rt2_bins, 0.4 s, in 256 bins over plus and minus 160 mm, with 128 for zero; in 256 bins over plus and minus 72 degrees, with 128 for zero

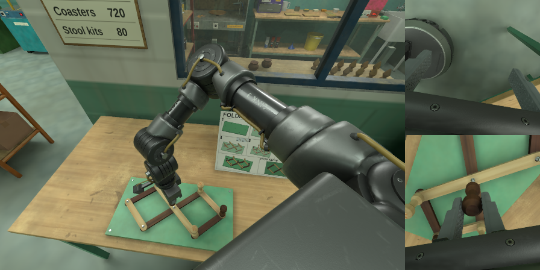R 416 -87 142, 0 0 -100, 100 9 0, 25. L 331 450 163, 0 0 -100, 99 13 0, 110. Base. Camera 118 -42 766, 59 -36 -72, -52 -85 0

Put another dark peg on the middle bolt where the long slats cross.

0 129 127 102 127 128 128 254 128 128 128 128 128 128 0 128 128 128
